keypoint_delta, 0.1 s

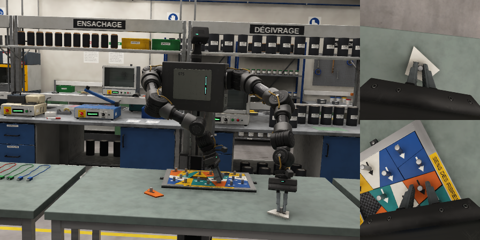R 215 546 1872, 39 91 -12, -30 0 -95, 28. L 429 555 1511, -8 91 -40, -98 0 20, 13. Base. Camera 581, 0 14 99, 100 -4 0

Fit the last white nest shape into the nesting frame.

R497471498500500500498501501 L500466504509501499485501503
